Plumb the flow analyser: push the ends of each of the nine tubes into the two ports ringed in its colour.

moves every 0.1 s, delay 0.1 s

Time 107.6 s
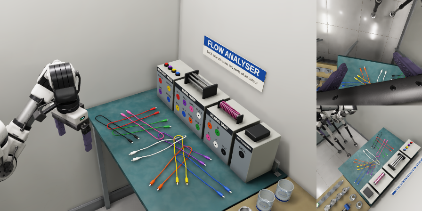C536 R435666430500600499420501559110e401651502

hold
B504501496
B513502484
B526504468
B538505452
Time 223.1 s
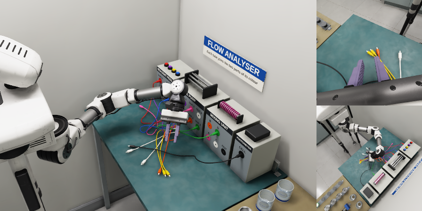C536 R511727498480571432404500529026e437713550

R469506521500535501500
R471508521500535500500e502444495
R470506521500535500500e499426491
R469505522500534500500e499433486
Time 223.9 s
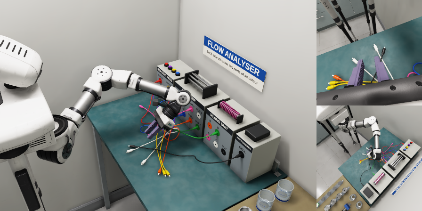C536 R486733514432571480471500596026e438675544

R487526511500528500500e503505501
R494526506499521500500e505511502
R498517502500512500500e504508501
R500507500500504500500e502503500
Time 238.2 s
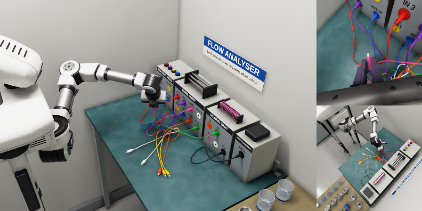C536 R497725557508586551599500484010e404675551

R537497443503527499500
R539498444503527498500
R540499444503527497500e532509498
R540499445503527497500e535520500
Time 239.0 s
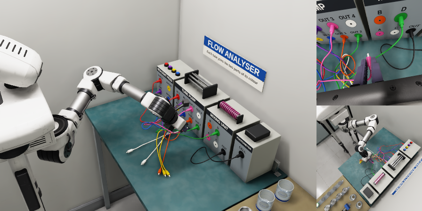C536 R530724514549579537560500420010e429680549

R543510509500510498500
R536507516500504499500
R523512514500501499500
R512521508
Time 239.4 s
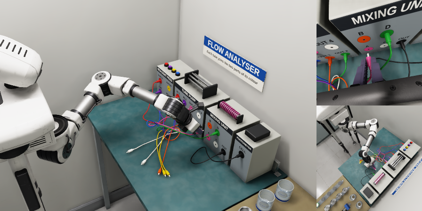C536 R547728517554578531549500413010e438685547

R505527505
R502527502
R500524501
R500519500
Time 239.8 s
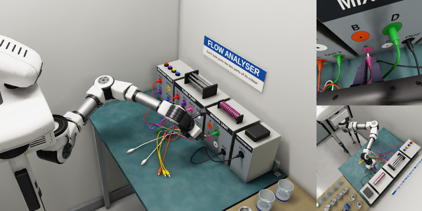C536 R549739518555578531549500413010e439691548

R500510500
R500504500
hold
hold
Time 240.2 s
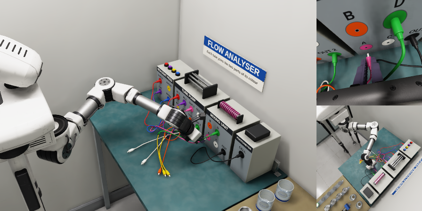C536 R549743518555578531549500413010e440694548

hold
R502498501499500501500
R504497503499500502500
R506497504
R507499505
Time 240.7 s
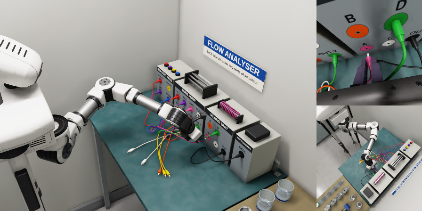C536 R550742519554579530549500413010e440693548

R508500505
R508500504
R509500505501500499500
R511500506501500498500
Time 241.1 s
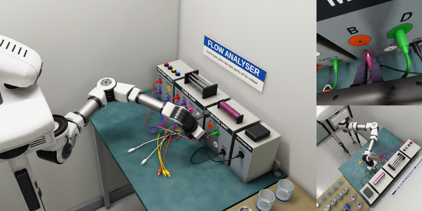C536 R553742520553579530549500413010e442693547

R514501508502500496500
R517501509503500495500
R514501508502500495500
hold
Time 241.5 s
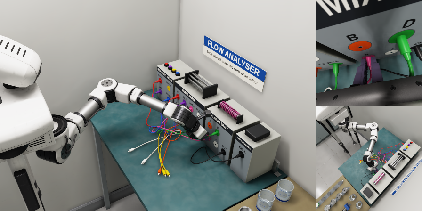C536 R554742521554578531549501413010e443694546

R510500506501500496500
R506500504500500498500
R502499501500500499500
R500499500500500500500
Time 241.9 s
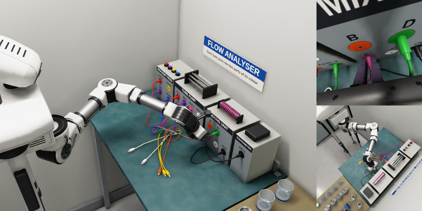C536 R554742521554579531549501413010e443694546

R499499499
hold
hold
R499499500499500500513
hold
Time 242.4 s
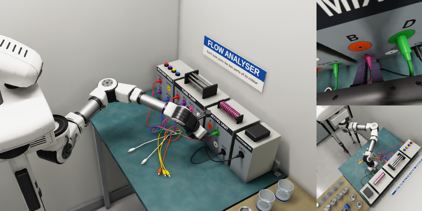C536 R554742521554579531549501413010e443694546

hold
hold
hold
hold
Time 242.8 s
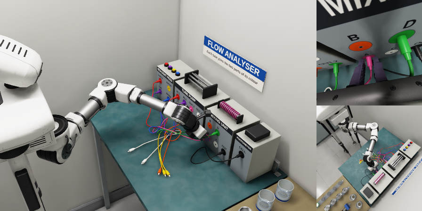C536 R554742521554579530549500413023e443694546

hold
hold
R495495496
R487489492500501500500
R472480483501506499500
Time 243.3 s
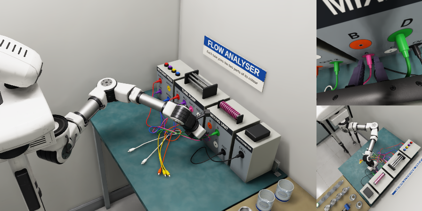C536 R553741520554579530549500413023e442693547

R459474476501512499500
R452475471500520499500
R452480471500526499500
R458490473500530499500
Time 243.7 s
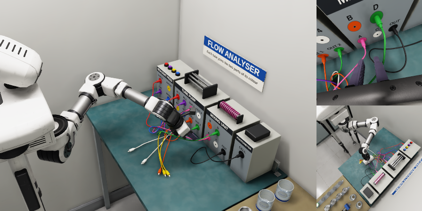C536 R536731510560578519530500405023e430689551

R465497476500533498500
R471503479499534498500
R473506481499535498503
R475508482498535498500
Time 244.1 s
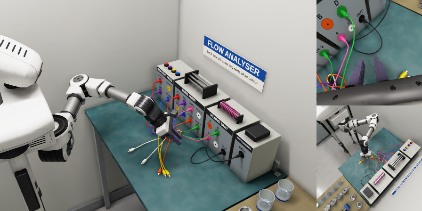C536 R522730501565576490484500401023e411694556

R476509483498534498500
R477510484498534498500
R478513485498534498500
R479518486498534498500
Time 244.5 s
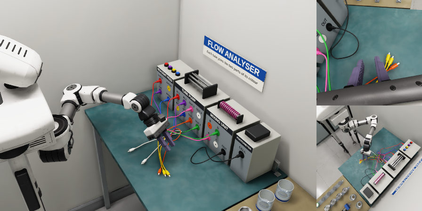C536 R512734494555573459440500420026e400708557

R480523487498533499500
R486527491498527499500
R492527495499519499500
R497518498500510500500
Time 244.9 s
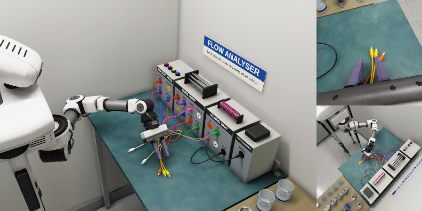C536 R505744490535571438413500451026e401722556

hold
hold
R500500500500500500500
hold
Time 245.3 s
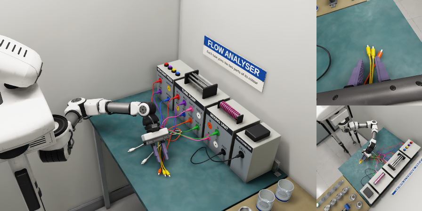C536 R504746489531571436410500456026e403726555

hold
R505499494505500489495
R510497487511500479500
R512496483513499474500e490510498
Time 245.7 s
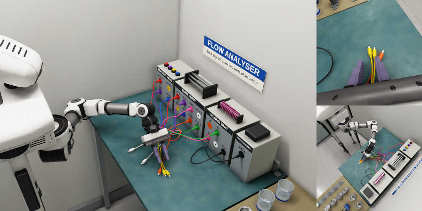C536 R506746488538570439411511457026e402726555

R512497484513499474500
R511502487510500477500
R508506490508500483500
R504509494505500490500
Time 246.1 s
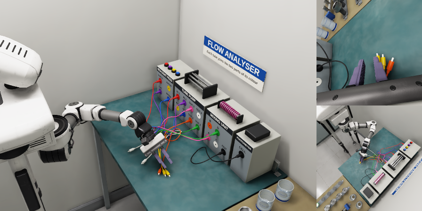C536 R510746482561562451421547461021e399730554

R500509497
R498508499499500502500
R496506498497500505500
R495506497495500509500
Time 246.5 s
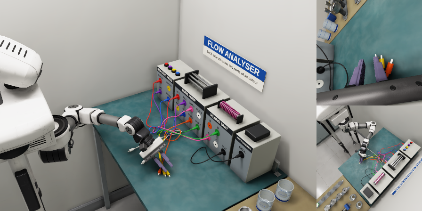C536 R511749480563561453423551462021e397734553

R494507498494500513500
R497511499490500521500
R501513500488500528500
R503513500488500527500
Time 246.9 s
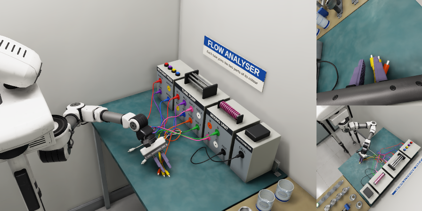C536 R509750480550567445414528457021e400731554

R503512500491500522479
R502510499495500513500
R501509499
hold
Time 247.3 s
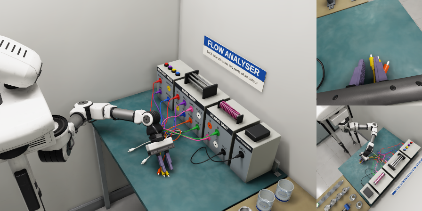C536 R510752480532570436410500455021e410729554

hold
hold
hold
hold
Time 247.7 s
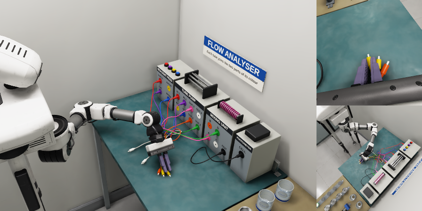C536 R509753480532570436410500455008e410729554

hold
R501488499501497501500
R501471501501492501500
R497452509500486500500
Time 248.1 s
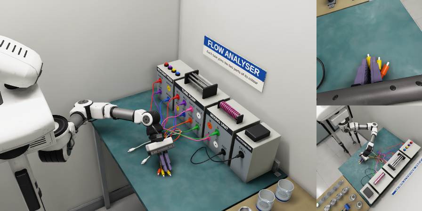C536 R510750480533571438412500453008e410728554

R492446520500480500500
R487455537500474500500
R482470551500470500500
R479482560499469499500e436490495
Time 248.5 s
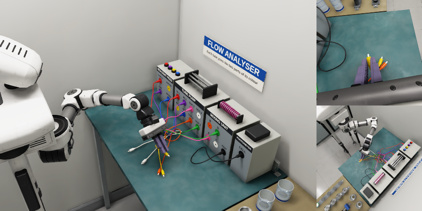C536 R506731491551571451431500428008e400714557

R478488562500469499500e442492490
R480493564500469500500
R483496566501469501500
R487501567501469501500
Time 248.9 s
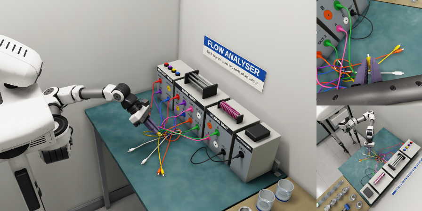C536 R497726517567570478469500405008e376710553

R491505567500469500500
R495509567500470500500
R499512566501471500500
R506516562501473500500
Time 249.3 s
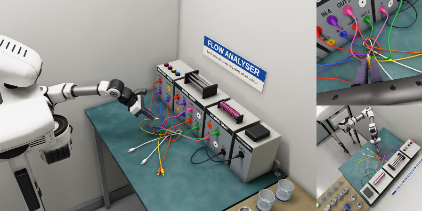C536 R494728545570571508512499401008e365706549

R514519556501476500500
R525522546501481500500
R533523535501486500500
R538521527500490500500
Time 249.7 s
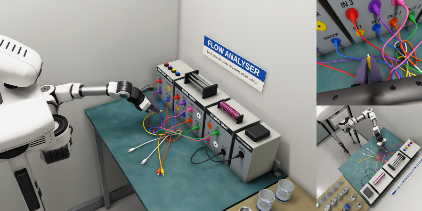C536 R501736566564571529542500409008e371706552

R538517522500493500500
R532510517
R523504511
R513501505
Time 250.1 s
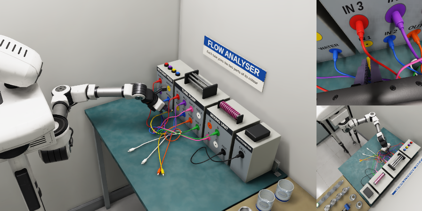C536 R514742576562571535549500413008e387709556

hold
hold
hold
hold
R501497500
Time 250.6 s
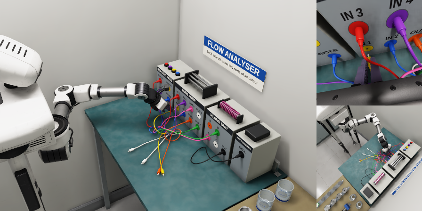C536 R516742576562571535549500413008e390709556

R503495501
R505496503
R507499504
R508500504
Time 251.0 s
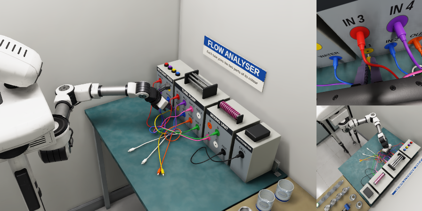C536 R518741577562571534549500413008e391708557

R508500504
R509500505501500499500
R512500507502500498500
R515500509502500497500
